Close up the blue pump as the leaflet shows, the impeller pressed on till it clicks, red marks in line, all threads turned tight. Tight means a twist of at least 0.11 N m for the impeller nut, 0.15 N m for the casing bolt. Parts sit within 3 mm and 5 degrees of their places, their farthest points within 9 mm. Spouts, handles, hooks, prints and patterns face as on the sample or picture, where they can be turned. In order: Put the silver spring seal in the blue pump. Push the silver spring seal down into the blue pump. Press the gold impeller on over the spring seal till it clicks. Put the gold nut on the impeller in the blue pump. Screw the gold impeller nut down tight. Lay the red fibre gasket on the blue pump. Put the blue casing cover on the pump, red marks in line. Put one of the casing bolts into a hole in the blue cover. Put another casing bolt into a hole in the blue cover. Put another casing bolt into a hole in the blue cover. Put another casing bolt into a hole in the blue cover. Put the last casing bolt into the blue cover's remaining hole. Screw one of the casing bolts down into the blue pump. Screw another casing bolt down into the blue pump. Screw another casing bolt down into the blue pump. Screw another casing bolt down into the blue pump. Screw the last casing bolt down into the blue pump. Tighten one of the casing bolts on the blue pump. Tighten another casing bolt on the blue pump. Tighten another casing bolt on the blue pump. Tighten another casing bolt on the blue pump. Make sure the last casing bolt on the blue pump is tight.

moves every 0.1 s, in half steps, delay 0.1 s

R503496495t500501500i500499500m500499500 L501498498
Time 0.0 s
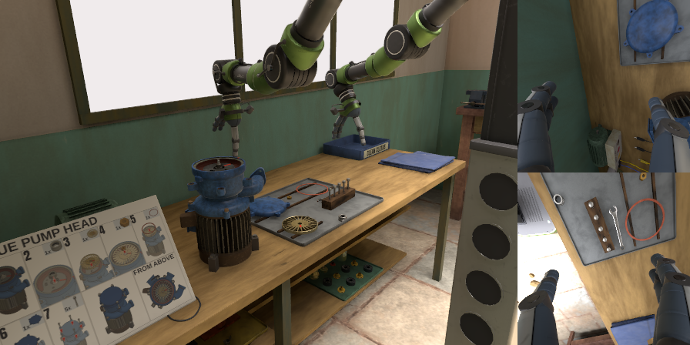C518 R581583600500600500449500586126t500425646i512574647m488574647e609497542 L466570560476588541544548424126t500575645i512426647m488426647e516508475

R505502496502504501500t500509500i500491500m500491500 L501486498
R511510497504510500500t500512500i500488500m500488500 L501468498
R520522498508520503500t500511500i500489500m500489500 L493446493502494501500
R529536499511530502500t500510499i500490499m500490499 L479430485503484502500
R537546497512538503500t500511500i500489500m500489500 L464432475505472503500
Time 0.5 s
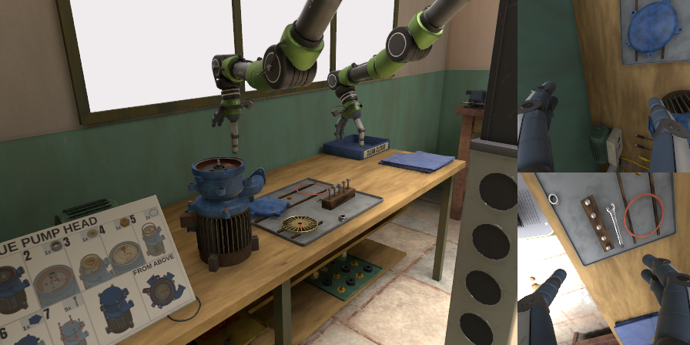C518 R583586600500600503458497590104t500439646i512560647m488560647e612500541 L464564560474587541546548426126t500575645i512426647m488426647e515508475

R542550498515544502500t500511500i500489500m500489500 L449444468508462503500
R545552495515546502500t500512500i500488500m500488500 L442458464510456504500
R544550494515548502500t500511500i500489500m500489500 L437466461510452504500
R545548493512548503500t500511500i500489500m500489500 L440468460510452504500
R543546487510548504500t500511500i500488500m500488500 L439468457510452504500
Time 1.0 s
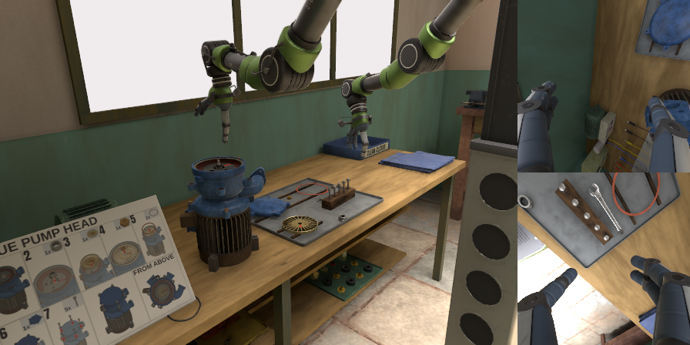C518 R592597600501599513489487599071t500456646i512543647m488543647e620509535 L453554553461584536565553446126t500575645i512426647m488426647e512510471

R545544485510548504500t500512500i500488500m500488500 L443468455510452504500
R544542483510548504500t500508500i500493500m500493500 L445468452509452501500
R543538480508548503500t500510498i500493499m500493499 L449468449509452501500
R543536477507548504500t500504500i500496500m500496500 L450468448509452501500
R542534474505550503500t500510498i500492499m500492499 L453470447509452501500
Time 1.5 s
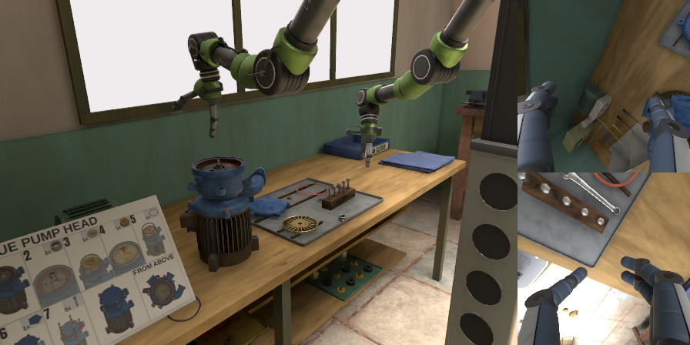C518 R601606598504598518523482596044t500470645i512531646m488531646e627516527 L441548543449582526578557474126t500575645i512426647m488426647e509511467

R540534473504550505500t500520494i500484496m500484496 L454470445509452501500
R539530472504550505500t500499500i500499500m500499500 L458472443510452499500
R536528468502548504500t500493502i500504501m500504501 L461472442510452499500
R536526466501548506500 L464470440511452497500
R535524463500550504500 L467470439511454497500
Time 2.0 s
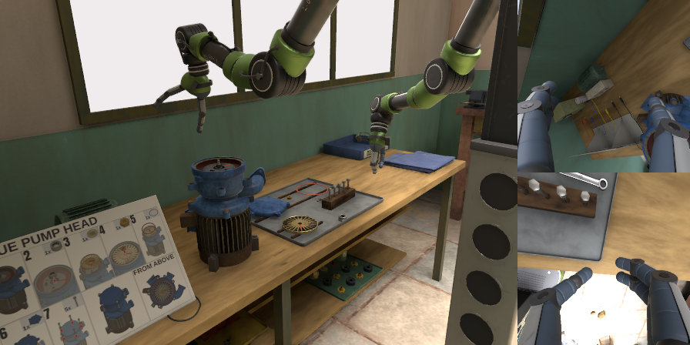C518 R609613592508598518555481581039t500472645i512527646m488527646e633522518 L432542532443581513582557506126t500575645i512426647m488426647e507512463

R533524462499550506500 L470472439509454496500
R532522461499550506500 L473474438509454496500
R528518459497548508500 L477474439510452495500
R528516459496548507500 L478474437510452495500
R526514455496548507500 L481474436510452495500
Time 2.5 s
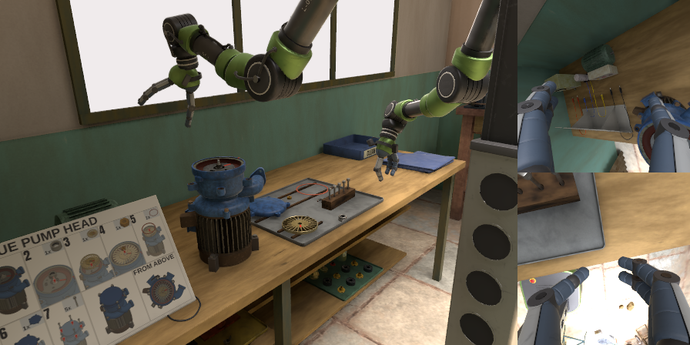C518 R615617584509599513581485557041t500470646i512529647m488529647e638527507 L426537519443582499576553537126t500575645i512426647m488426647e505513459

R524514454495548508500 L483474437510454495500
R521512454495548508500 L487474438512454496500
R519510455494548510500 L489474439513454494500
R517506454494548510500 L493476439513454491500
R514504455493546512500 L495476440513454491500
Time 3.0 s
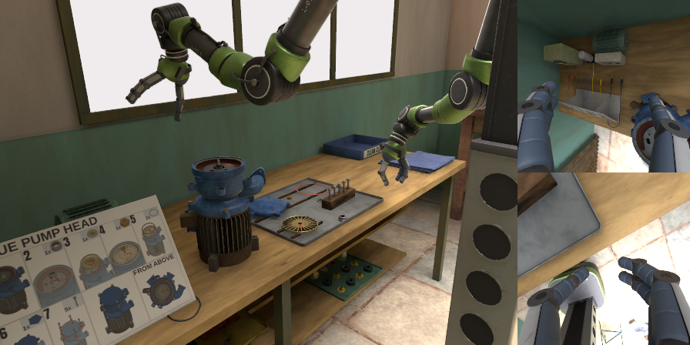C518 R619620575506600506596493527041t500470646i512529647m488529647e641530496 L423532506449585488561546564126t500575645i512426647m488426647e503514454

R512502458492542509500 L499476441513454491500
R509502463492536509500 L501476442513454491500
R508502472496528507500 L503476443513454491500
R507502478497520505500 L506476445514454490500
R504500486498512503500 L508476446515454491500
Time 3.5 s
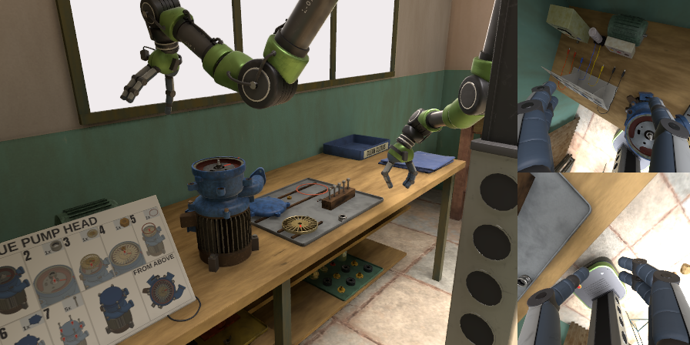C518 R621620568501600501600499503041t500470646i512529647m488529647e642532488 L423527494460590481539535585126t500575645i512426647m488426647e502515450

L510476447515454491500
L511476448516456489500
L515476450515456488500
L516476451516456486500
L519476455517456487500
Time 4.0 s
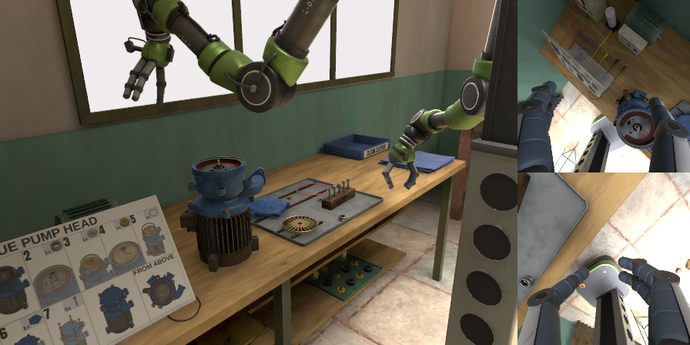C518 R621620567500600500600500500041t500470646i512529647m488529647e642532487 L426523484474595481512523597126t500575645i512426647m488426647e501516445

L519476455517456487500
L521474459517458487500
L521474459517458487500
L524474461518458486500
L525474464518458486500
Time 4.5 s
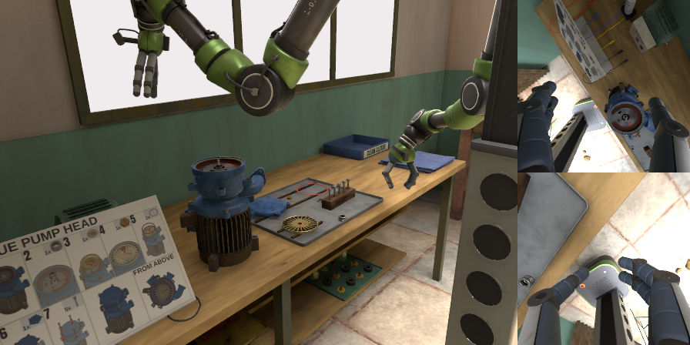C518 R621620567500600500600500500041t500470646i512529647m488529647e642532487 L430518476487598488484510598126t500575645i512426647m488426647e501518440

L526474466518460486500
L524476470517464487500
L521478473516468489500
L517482480513474491500
L512486484509482494500
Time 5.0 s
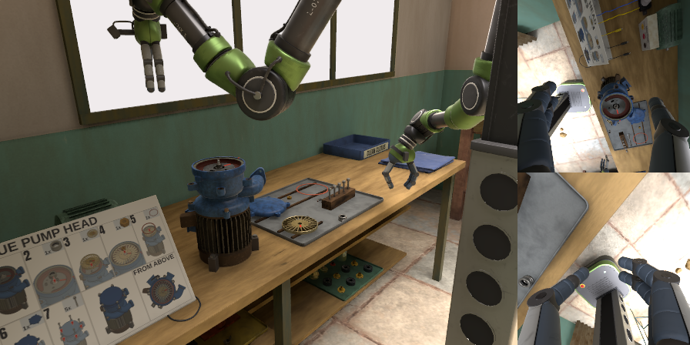C518 R621620567500600500600500500041t500470646i512529647m488529647e642532487 L434514470498600498460501592126t500575645i512426647m488426647e501519436

L508492491505490496500
L506496494
hold
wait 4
R504498498 L504496498
L505496496
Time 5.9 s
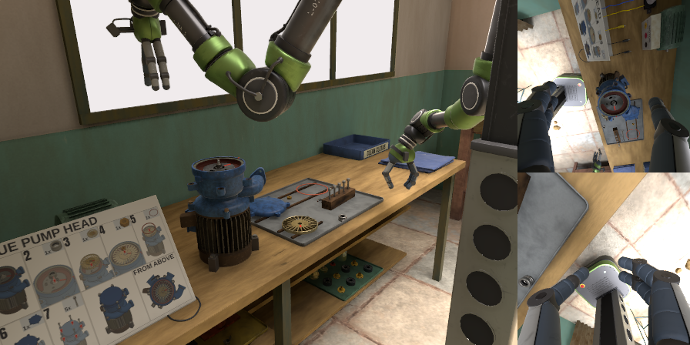C518 R621620567500600500600500500041t500470646i512529647m488529647e642532487 L435513469500600500456500590126t500575645i512426647m488426647e501519435

hold
L504498498
hold
hold
B500501501
B500509510
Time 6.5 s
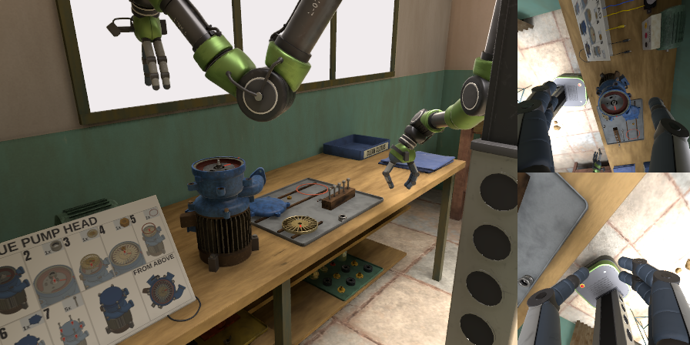C518 R621620567500600500600500500041t500470646i512529647m488529647e642532487 L436513469500600500456500590126t500575645i512426647m488426647e501519435

B501523524
B501537539
B501547548
B500550552
B501546548
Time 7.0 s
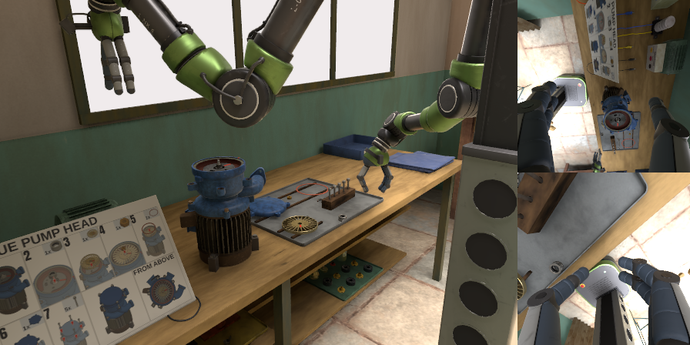C518 R585620558500600500599500514041t500470646i512529647m488529647e618532481 L415513435500600500444500583126t500575645i512426647m488426647e485519410

B501536538
B500521523
hold
hold
hold
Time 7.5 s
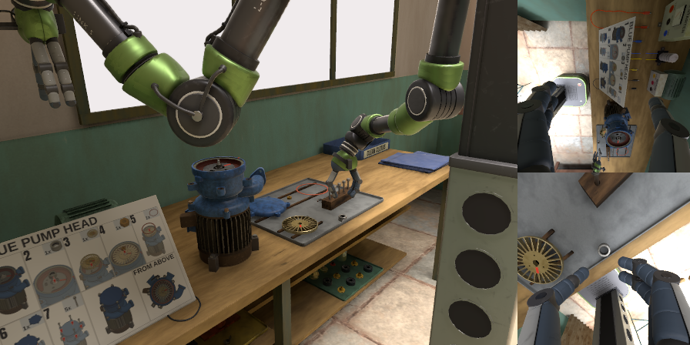C518 R567620551500600500598500522042t500470646i512529647m488529647e605532478 L408512415500600500438500578126t500575645i512426647m488426647e479519396

hold
hold
hold
hold
hold
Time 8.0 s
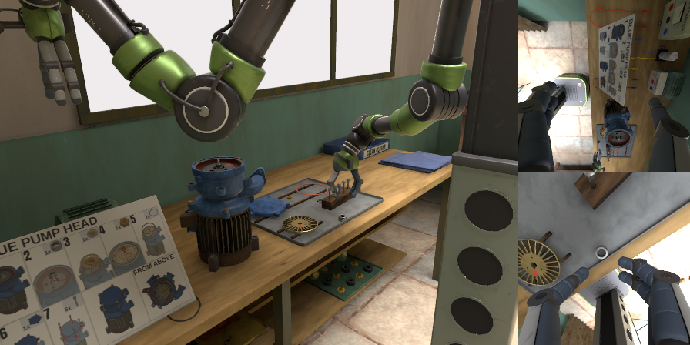C518 R567620550500600500598500522042t500470646i512529647m488529647e605532477 L406513415500600500438500578126t500575645i512426647m488426647e478519396

hold
hold
hold
hold
hold
